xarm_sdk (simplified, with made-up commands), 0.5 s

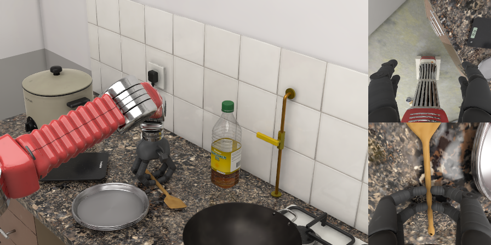R 550 -582 -3, 0 0 -100, -34 94 0, 5, tips 18 -12 129, 18 9 130, -18 10 130, -18 -11 130. L 544 -19 292, 0 0 -100, 0 -100 0, 126, tips 18 74 147, 18 -74 147, -18 -74 147, -18 74 147. Camera -830 -512 882, 89 -10 -45, -11 -99 0
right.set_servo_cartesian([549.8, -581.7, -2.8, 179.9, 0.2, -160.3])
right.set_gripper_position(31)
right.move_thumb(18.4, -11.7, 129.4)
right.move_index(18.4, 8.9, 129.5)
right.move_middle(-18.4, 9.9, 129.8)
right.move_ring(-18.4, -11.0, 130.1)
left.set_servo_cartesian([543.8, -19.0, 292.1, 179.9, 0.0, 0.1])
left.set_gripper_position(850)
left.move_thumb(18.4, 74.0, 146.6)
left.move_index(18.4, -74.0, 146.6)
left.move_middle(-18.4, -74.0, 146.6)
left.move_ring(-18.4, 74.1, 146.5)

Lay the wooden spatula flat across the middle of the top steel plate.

right.set_servo_cartesian([545.6, -577.7, 16.8, 179.9, 0.2, -160.3])
right.set_gripper_position(0)
right.move_thumb(18.4, -6.1, 126.1)
right.move_index(18.4, 0.7, 125.0)
right.move_middle(-18.4, 1.1, 124.9)
right.move_ring(-18.4, -0.6, 124.4)
left.set_servo_cartesian([544.0, -19.0, 292.1, 180.0, 0.0, 0.0])
